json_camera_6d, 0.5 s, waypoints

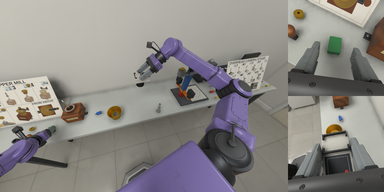R -18 -122 545, -75 56 35, -24 -72 65, 56. L -608 219 595, -43 -7 90, 83 -42 36, 61. Base. Camera 657, 0 -66 -75
{"right": {"position": [-0.018, -0.122, 0.545], "rotation": [-0.614, -0.404, -0.678, -0.237, -0.725, 0.647], "gripper": 0.056}, "left": {"position": [-0.608, 0.219, 0.595], "rotation": [-0.351, -0.904, -0.242, 0.831, -0.421, 0.364], "gripper": 0.061}, "base": [0.000, 0.000, 0.000]}

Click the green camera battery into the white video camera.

{"right": {"position": [-0.018, -0.122, 0.545], "rotation": [-0.613, -0.405, -0.678, -0.237, -0.725, 0.647], "gripper": 0.045}, "left": {"position": [-0.631, 0.218, 0.646], "rotation": [-0.351, -0.904, -0.242, 0.831, -0.420, 0.364], "gripper": 0.061}, "base": [0.000, 0.000, -0.001]}
